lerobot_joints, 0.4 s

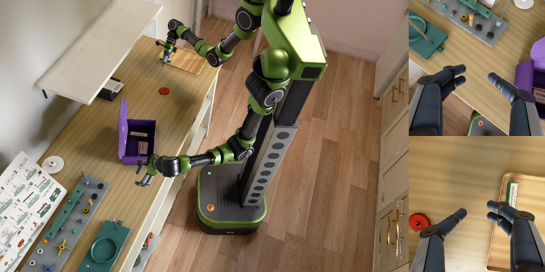R joints 47 19 74 41 -106 57, 488 -531 937, 22 -4 -97, -20 -98 -1, 36, tips 0 -27 146, 12 26 147, -12 26 146. L joints 24 0 104 48 -83 66, 569 328 1002, 58 10 -81, 18 -98 0, 39, tips 0 29 145, 12 -28 146, -12 -28 146. Torso joints 771. Base. Camera 420 1127 2434, -9 -59 -80, -100 3 9
{"right_j1.pos": 47.3, "right_j2.pos": 19.3, "right_j3.pos": 74.3, "right_j4.pos": 40.8, "right_j5.pos": -106.5, "right_j6.pos": 56.6, "right_grip.pos": 28, "right_thumb_x.pos": 0.0, "right_thumb_y.pos": -27.0, "right_thumb_z.pos": 145.8, "right_index_x.pos": 11.5, "right_index_y.pos": 26.3, "right_index_z.pos": 146.8, "right_middle_x.pos": -11.5, "right_middle_y.pos": 25.6, "right_middle_z.pos": 146.1, "left_j1.pos": 24.2, "left_j2.pos": -0.2, "left_j3.pos": 104.1, "left_j4.pos": 47.7, "left_j5.pos": -82.8, "left_j6.pos": 65.6, "left_grip.pos": 31, "left_thumb_x.pos": 0.0, "left_thumb_y.pos": 28.9, "left_thumb_z.pos": 145.4, "left_index_x.pos": 11.5, "left_index_y.pos": -27.6, "left_index_z.pos": 146.2, "left_middle_x.pos": -11.5, "left_middle_y.pos": -27.5, "left_middle_z.pos": 146.3, "t1.pos": 771.0, "forward.pos": 0.0, "left.pos": 0.0, "turn_left.pos": 0.0}

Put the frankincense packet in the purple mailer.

{"right_j1.pos": 53.0, "right_j2.pos": 32.9, "right_j3.pos": 50.2, "right_j4.pos": 35.0, "right_j5.pos": -104.5, "right_j6.pos": 47.8, "right_grip.pos": 28, "right_thumb_x.pos": 0.0, "right_thumb_y.pos": -27.0, "right_thumb_z.pos": 145.8, "right_index_x.pos": 11.5, "right_index_y.pos": 26.5, "right_index_z.pos": 146.8, "right_middle_x.pos": -11.5, "right_middle_y.pos": 25.7, "right_middle_z.pos": 146.1, "left_j1.pos": 24.2, "left_j2.pos": -0.2, "left_j3.pos": 104.2, "left_j4.pos": 47.7, "left_j5.pos": -82.9, "left_j6.pos": 65.6, "left_grip.pos": 31, "left_thumb_x.pos": 0.0, "left_thumb_y.pos": 28.2, "left_thumb_z.pos": 145.5, "left_index_x.pos": 11.5, "left_index_y.pos": -27.9, "left_index_z.pos": 146.3, "left_middle_x.pos": -11.5, "left_middle_y.pos": -27.2, "left_middle_z.pos": 146.5, "t1.pos": 770.9, "forward.pos": 0.0, "left.pos": 0.1, "turn_left.pos": 0.0}
